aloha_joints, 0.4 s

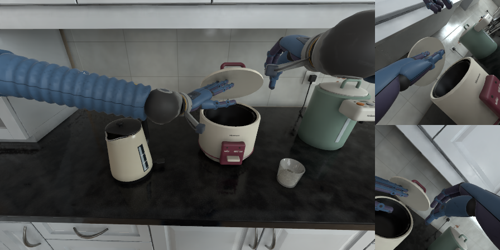R joints 125 62 -91 140 -136 81 -98, 605 -216 375, 62 -1 -78, 78 -1 62, 26, tips 15 21 145, 23 62 142, 6 62 142, -11 63 137. L joints 119 37 -110 127 20 -43 95, 665 -67 221, 47 -38 -80, -61 51 -60, 55, tips 77 -101 99, 36 -165 106, 6 -177 112, -24 -163 112. Torso joints 297. Camera 125 2 514, 85 2 -52, 3 -100 0
[2.081, 0.652, -1.924, 2.212, 0.344, -0.747, 1.660, 0.47, 0.077, -0.101, 0.099, 0.036, -0.165, 0.106, 0.006, -0.177, 0.112, -0.024, -0.163, 0.112, 2.176, 1.080, -1.590, 2.439, -2.379, 1.422, -1.705, 0.22, 0.015, 0.021, 0.145, 0.023, 0.062, 0.142, 0.006, 0.062, 0.142, -0.011, 0.063, 0.137, 0.297]

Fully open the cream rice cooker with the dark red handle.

[2.097, 0.613, -1.924, 2.014, 0.394, -0.583, 1.614, 0.47, 0.078, -0.101, 0.098, 0.036, -0.165, 0.106, 0.006, -0.177, 0.112, -0.027, -0.172, 0.096, 2.170, 1.295, -1.573, 2.438, -2.331, 1.277, -1.872, 0.22, 0.015, 0.021, 0.145, 0.023, 0.062, 0.142, 0.006, 0.062, 0.142, -0.011, 0.062, 0.137, 0.297]
